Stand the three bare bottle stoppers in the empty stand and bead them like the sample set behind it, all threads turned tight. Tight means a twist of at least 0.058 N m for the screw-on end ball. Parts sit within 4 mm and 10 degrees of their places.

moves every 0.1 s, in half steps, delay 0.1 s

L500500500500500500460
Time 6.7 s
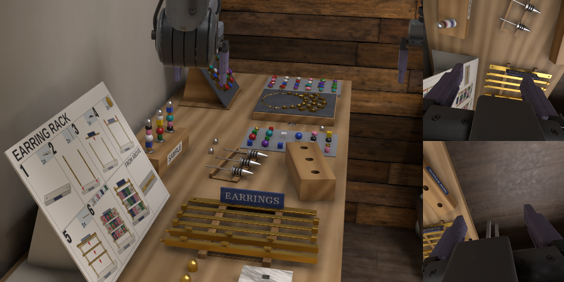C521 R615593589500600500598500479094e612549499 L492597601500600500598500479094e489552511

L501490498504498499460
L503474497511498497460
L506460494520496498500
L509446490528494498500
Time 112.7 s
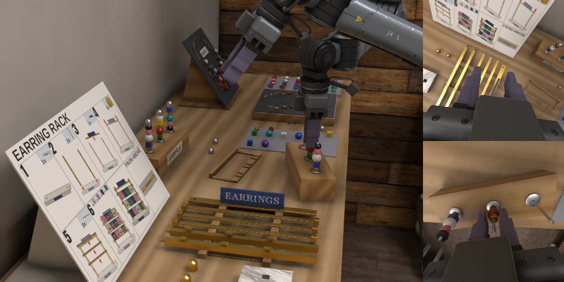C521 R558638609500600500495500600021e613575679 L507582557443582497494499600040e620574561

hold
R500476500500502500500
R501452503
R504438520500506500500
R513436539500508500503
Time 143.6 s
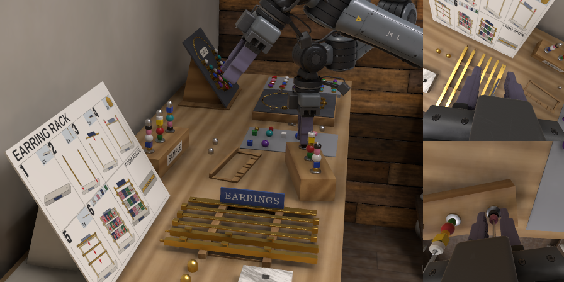C521 R557642628500600500495500600023e622575686 L507582557443582497494499600040e620575561

R496420509500508500500
R493412521500510500507
R484440554500512500500
R474480587501512498500e511494538
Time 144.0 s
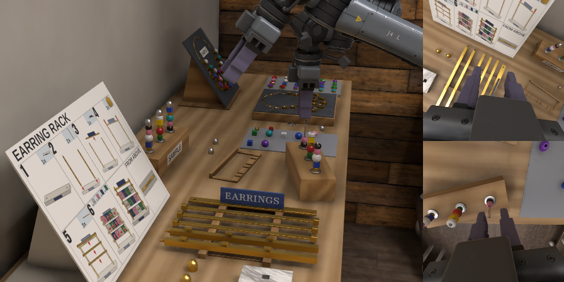C521 R556625631499600499501501600023e614575696 L507582557443582497494499600040e620575561

R471512599501510498500
R469530598500510500500
R472546593500510500500
R473558589502512501500
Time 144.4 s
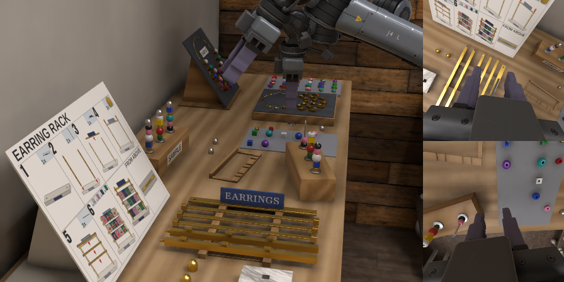C521 R549628653500600499510501600030e621574700 L507582557443582497494499600040e620574561

R472562586502512501500
R472564586502510501500
R475564585502508501500
R478562578502506501500
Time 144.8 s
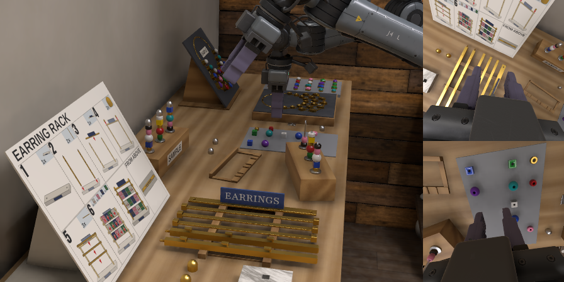C521 R543642672500600499518500598030e629575687 L507582557443582497494499600040e620574561

R485554553502504501500
R491544525
R497526507
hold
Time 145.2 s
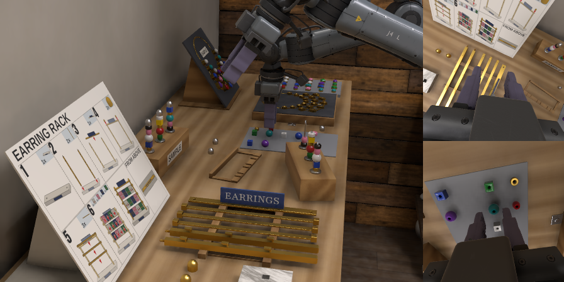C521 R541653682500600500521500598030e626575678 L507582557443582497494499600040e620574561

hold
R500500500
R500504500
R500514500
R500526500
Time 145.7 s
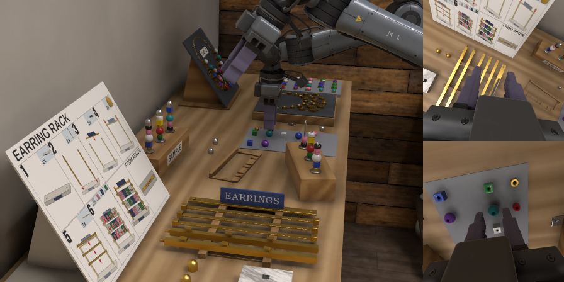C521 R540653682500600500521500598030e626575677 L507582557443582497494499600040e620574561

R497530501
R497526501
R498514499
hold
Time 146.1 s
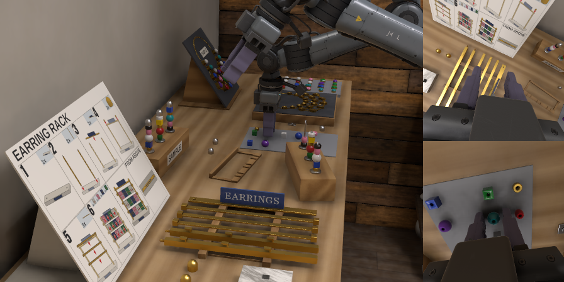C521 R540659682500600500520500598030e623575675 L507582557443582497494499600040e620574561

R502500501
R502500501500500500484
hold
R500500500
hold
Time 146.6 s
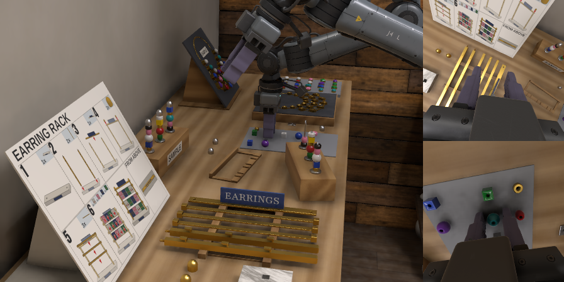C521 R540659682500600500521500598030e624574675 L507582557443582497494499600040e620574561

hold
hold
hold
hold
R500476500
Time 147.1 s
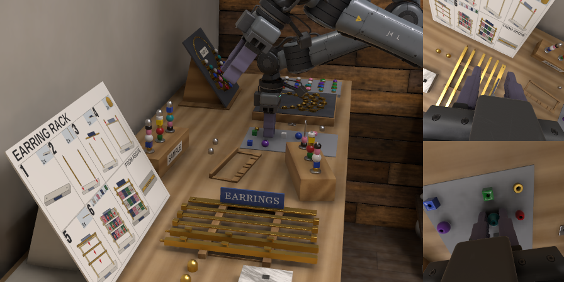C521 R540659682500600500520500598019e624574675 L507582557443582497494499600040e620574561

R501452494500496500500
R509438475500492500500
R515432452498490499500
R520434435498490499500
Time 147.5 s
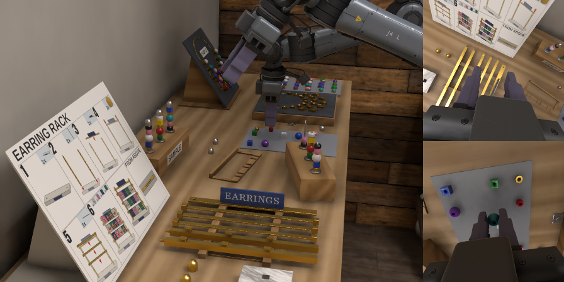C521 R541648679499600500517500599019e627575679 L507582557443582497494499600040e620574561

R521438428500490500500
R522438427500488500500
R523438425499488497500
R524440423499490497500
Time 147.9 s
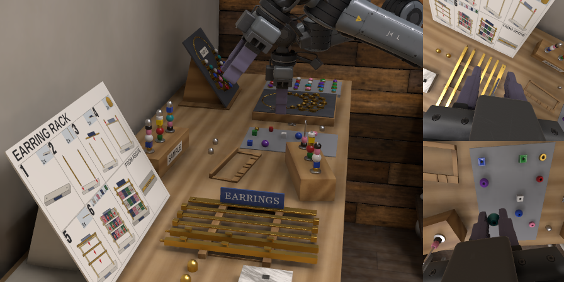C521 R546634663499600500508500600019e628574693 L507582557443582497494499600040e620574561

R524444423498490499500
R525454419498488499500
R526466413500488500500
R525480410500492500500
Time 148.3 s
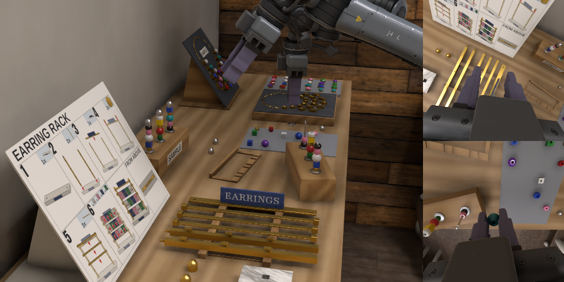C521 R552623645500600500500500600019e619574702 L507582557443582497494499600040e620574561

R524492417498494499500
R520504436498496499500
R511512461
R503508484
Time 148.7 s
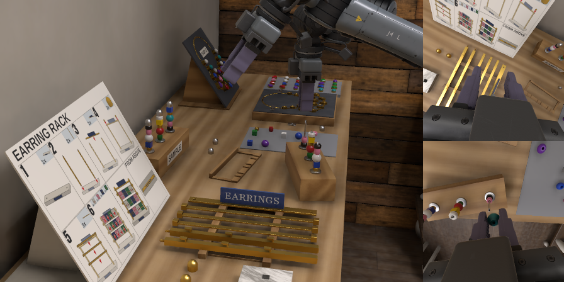C521 R557622629500600500496500600019e612574698 L507582557443582497494500600040e620574561

R502502496
hold
hold
R498514499
R498528499
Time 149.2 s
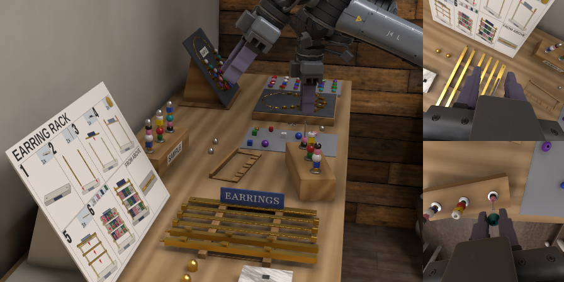C521 R557623628500600500496500600019e612575696 L507582557443582497494499600040e620574561

R500528500
R500522500
R500534500
R500546500
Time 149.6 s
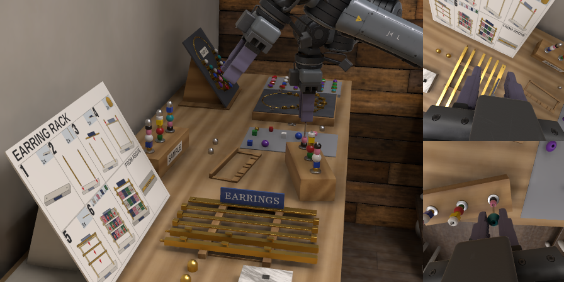C521 R557629628500600500495500600019e615575694 L507582557443582497494499600040e620574561

R500546500
R499536502500500500510
R500520500
R500506500
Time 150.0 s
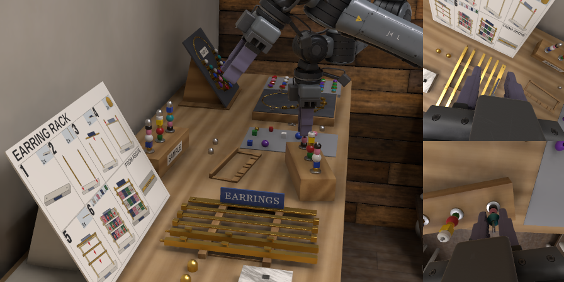C521 R557638628501600500496500600019e620575689 L507582557443582497494499600040e620574561

hold
hold
hold
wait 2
R500474500
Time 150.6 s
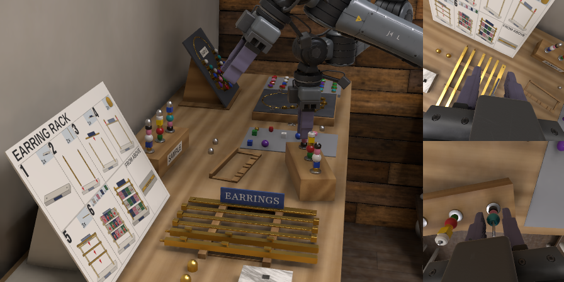C521 R557639628500600500495500600029e620575688 L507582557443582497494499600040e620574561

R499448502500504500500
R492432518500506500500
R485430537500508500493e465494550
R475458566500510500500
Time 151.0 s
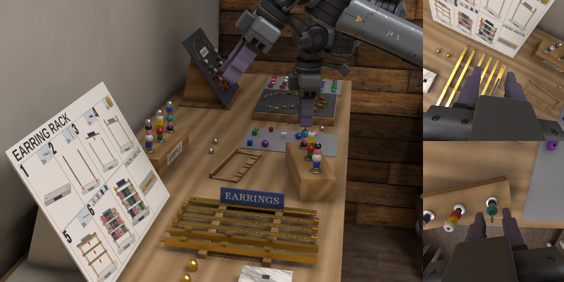C521 R557629630500600500498500600029e616575694 L507582557443582497494499600040e620574561

R467494588500510500500
R466516595501510498500
R465528594502510501500
R464538591502508501500
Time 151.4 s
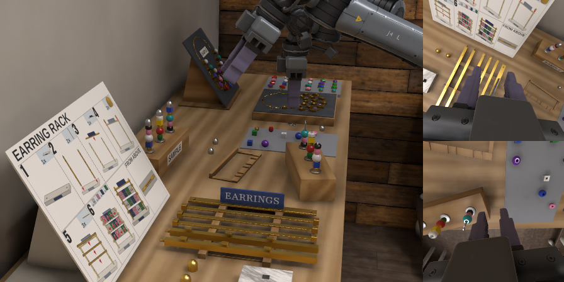C521 R550625647501600499506501600022e618574700 L507582557443582497494499600040e620575561

R465544592502508501500
R466548590500510500500
R467550588500510500500
R467550588502510501500
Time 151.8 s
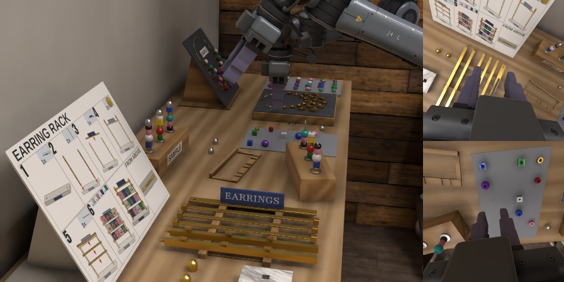C521 R542634667501600499513501599022e625575692 L507582557443582497494499600040e620575561

R467548588502508501500
R468548586502506501500
R469546578502506501500
R479544552
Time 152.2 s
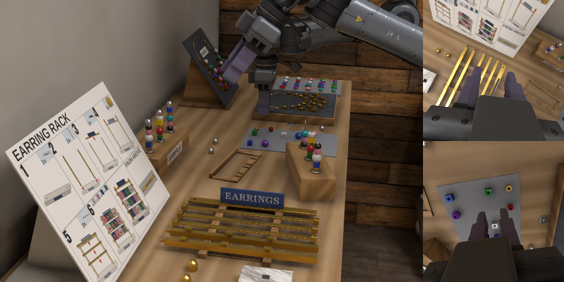C521 R535645687501600499519500598022e621575682 L507582557443582497494499600040e620575561

R489538526
R497524507
hold
hold
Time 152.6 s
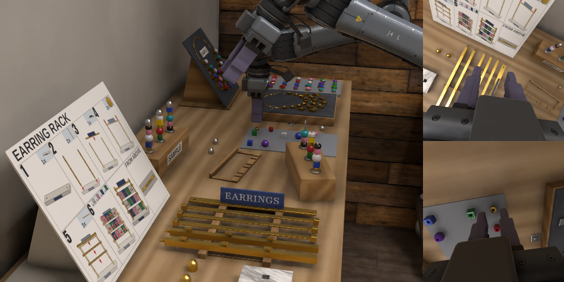C521 R532653695501600500520500598022e616575678 L507582557443582497494500600040e620575561

hold
hold
hold
R500516500
R500530500
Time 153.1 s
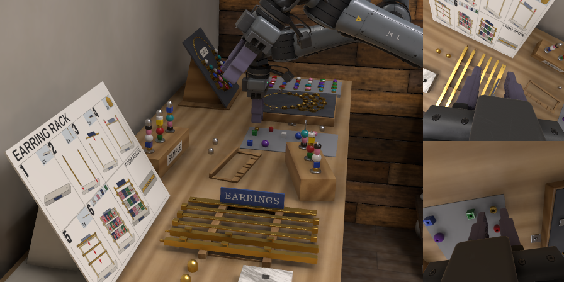C521 R532653695500600500520500598022e616575678 L507582557443582497494499600040e620575561

R499532497
R499526497
R500514500
R500504500
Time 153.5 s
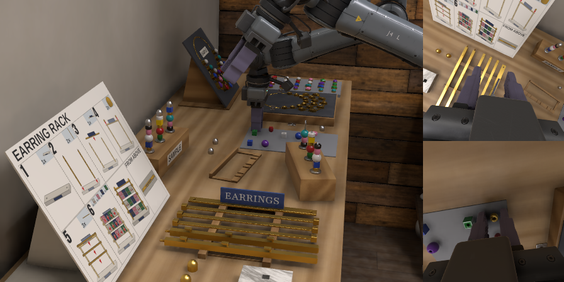C521 R532660694500600500520500598022e614575676 L507582557443582497494499600040e620575561

hold
R500500500499502502486
hold
R500500500500500500500
hold
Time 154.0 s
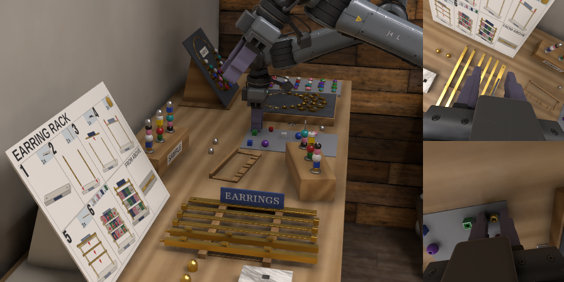C521 R532660694500600500521500598022e614575675 L507582557443582497494499600040e620575561

hold
hold
hold
hold
R501478498500498500496
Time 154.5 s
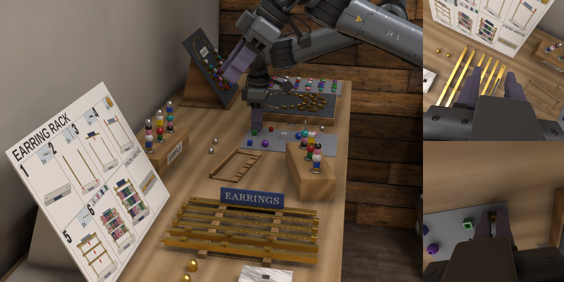C521 R532660694500600500521500598012e614575676 L507582557443582497494499600040e620575561

R502454495500496500500
R512440473500494500500
R521438448500492500500
R526444428500490500500
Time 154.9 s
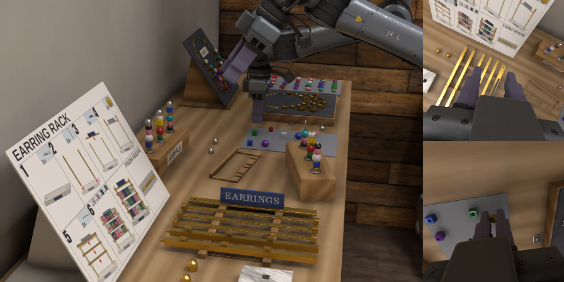C521 R533651692499600500518500598012e619575678 L506582557443582497494499600040e620575561

R529448421499490497500
R530450417499490497500
R530452417500490500500
R532452418498492499500
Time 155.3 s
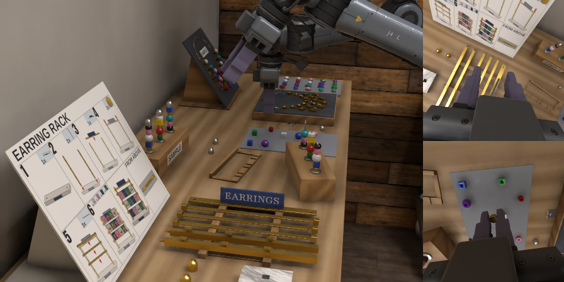C521 R539639675500600500511500599012e625575688 L507582557443582497494499600040e620575561

R530450419498492499500
R528450418498490499500
R530454417500490500500e458496536
R532464414500490500500e453498523
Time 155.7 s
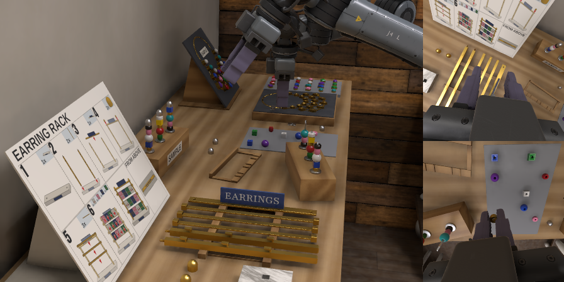C521 R546628657500600500503500600012e623574699 L507582557443582497494499600040e620575561

R532474414498492499500
R533486412498494499500
R529494416500494500500
R521504437
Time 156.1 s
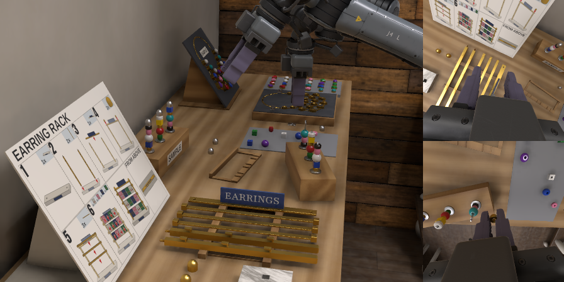C521 R554622637500600500497500600012e613574701 L507582557443582497494500600040e620575561

R513510462498498499500
R507510484
hold
hold
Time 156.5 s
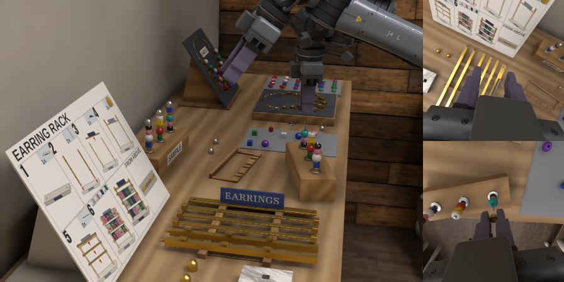C521 R558623628500600500495500600012e611575696 L507582557443582497494500600040e620575561

hold
R497514501
R497526501
R500524500
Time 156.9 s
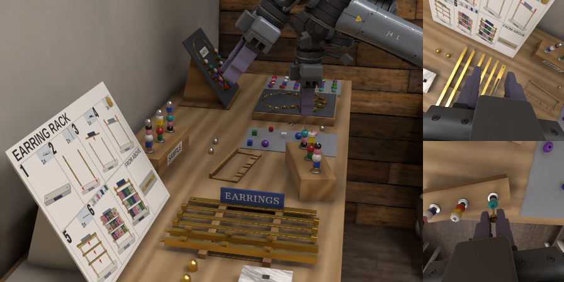C521 R557626628500600500495500600012e612575695 L507582557443582497494499600040e620575561

R500522500
R500532500
R500542500500500500510
R500528500500500500509
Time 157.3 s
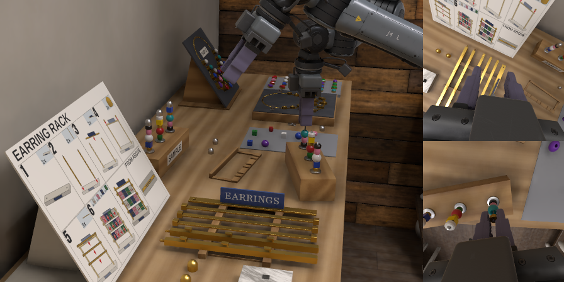C521 R557632628500600500495500600012e616575692 L507582557443582497494499600040e620575561

R500508500
hold
hold
hold
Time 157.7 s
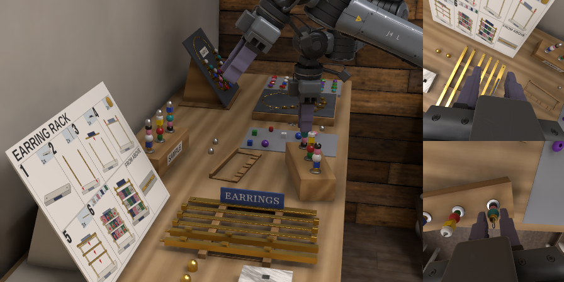C521 R557635628500600500495500600021e618575690 L507582557443582497494499600040e620575561

hold
hold
R500476500500502500500
R496450505500506500503
R475446526500508500500
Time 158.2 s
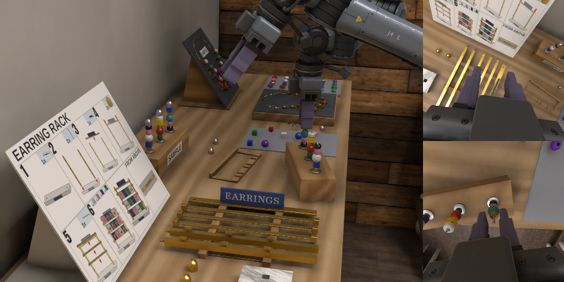C521 R557631628500600500497500600021e616575692 L507582557443582497494499600040e620575561

R456458550500512500500
R444486567500514500500
R437514573500512500500
R438540569500512500500
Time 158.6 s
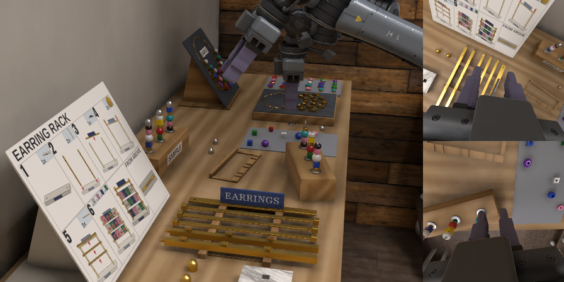C521 R547625640500600499506501600021e613575696 L507582557443582497494499600040e620575561

R442554566502514501500
R445564563502514501500
R446570561500512500500
R450572557500510500500
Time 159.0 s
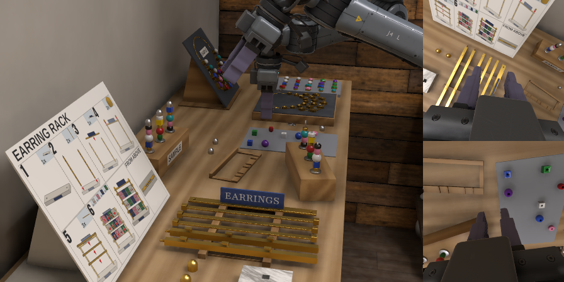C521 R534637655500600500516500599024e615576687 L507582557443582497494499600040e620575561

R457568551502508501500
R471556535
R484544517
R497526503
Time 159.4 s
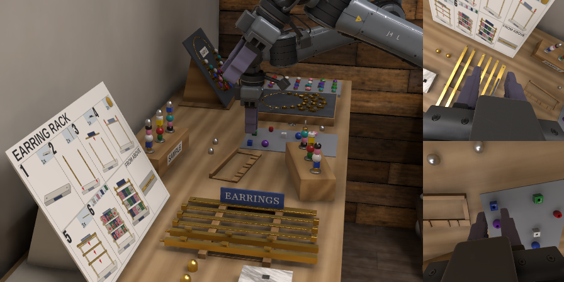C521 R526651664501600500521500598024e611575677 L507582557443582497494499600040e620575561

hold
hold
hold
R498514499
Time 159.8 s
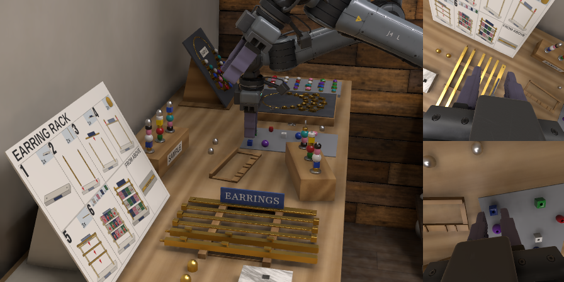C521 R526653664500600500520500598024e610575675 L507582557443582497494499600040e620575561

R500528500
R500532500
R499526502
R497514501
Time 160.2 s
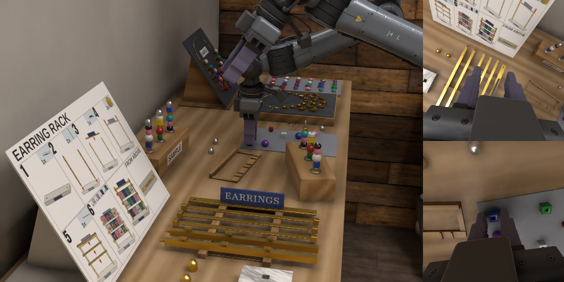C521 R526659665500600500520500598024e609574674 L507582557443582497494499600040e620575561

R500504500
hold
R502500501500502500485
hold
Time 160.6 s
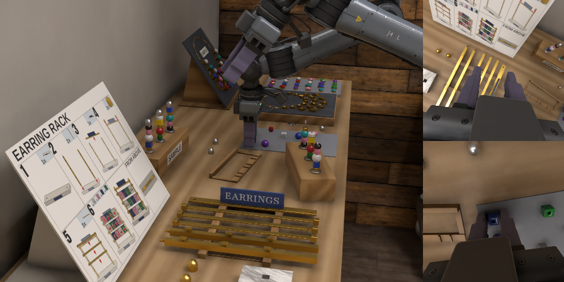C521 R526660665500600500521500598024e608574673 L507582557443582497494499600040e620575561

hold
hold
hold
hold
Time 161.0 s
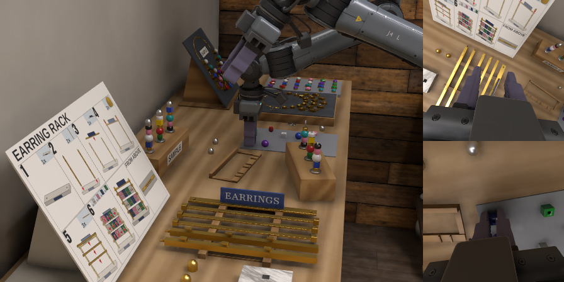C521 R526660665500600500521500598013e608574673 L507582557443582497494499600040e620575561

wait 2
R501476498500496500500
R504448495500494500500
R517430481500492500500
R532422464500488500500
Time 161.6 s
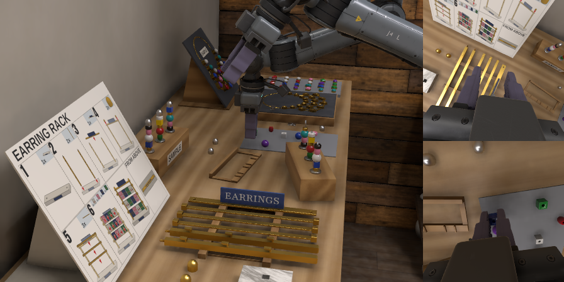C521 R526652664500600500518500598013e610575675 L507582557443582497494499600040e620575561

R543422449500486500500
R547424444498488499500
R550428443499488497500
R550430441501486498500
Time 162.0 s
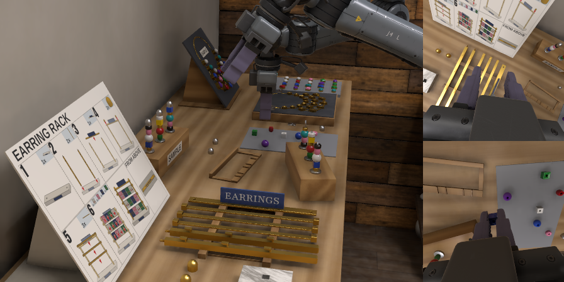C521 R536634653499600500509500600013e616576686 L507582557443582497494499600040e620575561

R553438436501486498500
R559452432499488497500e473494532
R563472427498490499500
R560490430500492500500
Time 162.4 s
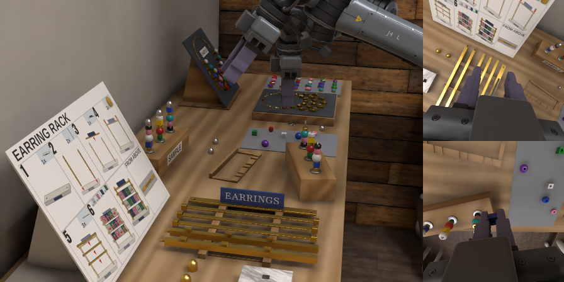C521 R548622638500600500499500600013e611575697 L507582557443582497494499600040e620574561

R546504446500494500500
R526510466
R514508484
R504504495
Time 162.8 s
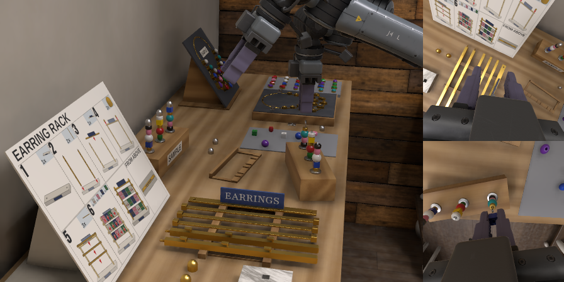C521 R557623628500600500495500600013e609574697 L507582557443582497494500600040e620574561

hold
hold
R500514500
R502526501
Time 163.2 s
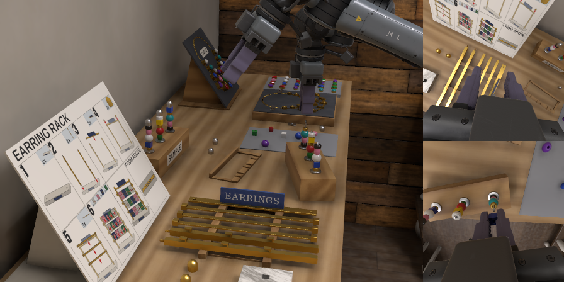C521 R557624628500600500495500600013e610574696 L507582557443582497494499600040e620574561

R502526501
R500520500
R500524500
R500528500500500500510
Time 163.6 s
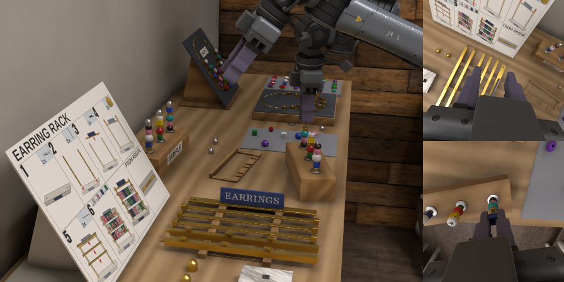C521 R557629628500600500495500600013e613575694 L507582557443582497494499600040e620574561

R502520501
hold
hold
hold
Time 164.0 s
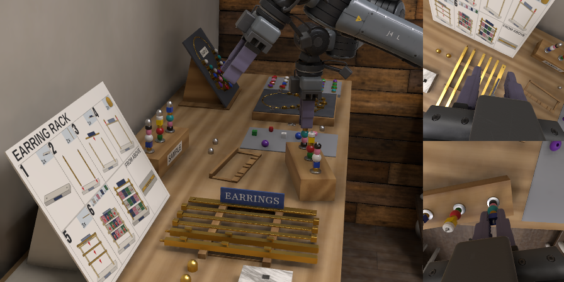C521 R557633628500600500495500600019e616575692 L507582557443582497494499600040e620574561

hold
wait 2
R497474501500492500500 L503522493496502505500
R496454500500484500500 L504542486494504508500
R497468503 L504532491498504505500
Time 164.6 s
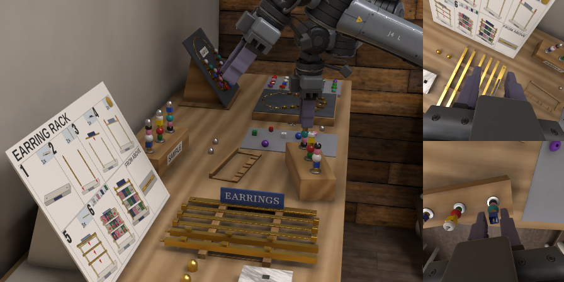C521 R557630628500600500493500600023e615575693 L507584556442581496495501600040e622574562

L501510498e509498515
Le506502472
L502500495498500499500
R501500503
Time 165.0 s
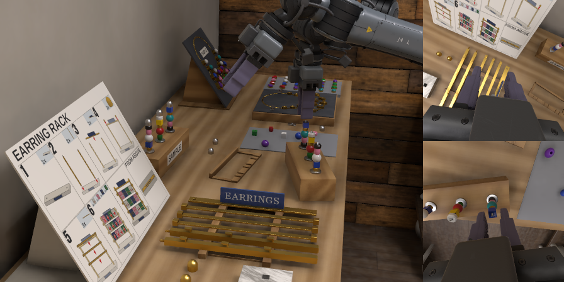C521 R557626628500600500488500599023e612575695 L507588555440580496497502600040e625573568

Le495502487
hold
R492498499500494500503 L501506494499502502500e502500466
R465488515500480500500 L504538491497504507500e535486397
